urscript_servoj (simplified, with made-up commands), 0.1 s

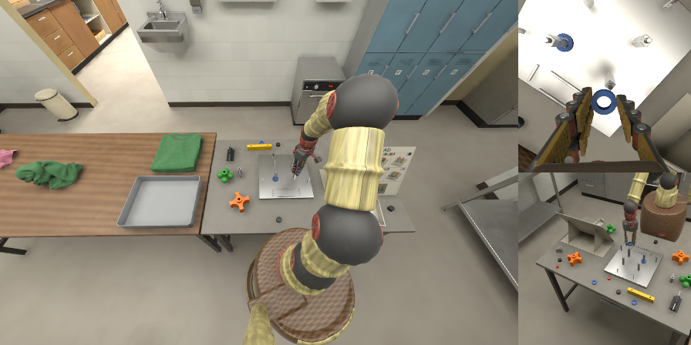R joints 29 8 37 100 0 36 -49, 462 -239 951, -1 1 -100, 33 -94 -1, 33. Torso joints 262. Base. Camera 43 162 1741, 51 -20 -84, -37 -93 0
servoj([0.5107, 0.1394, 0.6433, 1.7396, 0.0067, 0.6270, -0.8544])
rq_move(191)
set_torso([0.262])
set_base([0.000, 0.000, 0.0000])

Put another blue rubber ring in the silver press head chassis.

servoj([0.5067, 0.1842, 0.6412, 1.6963, 0.0112, 0.6222, -0.8649])
rq_move(208)
set_base([0.000, 0.000, 0.0001])
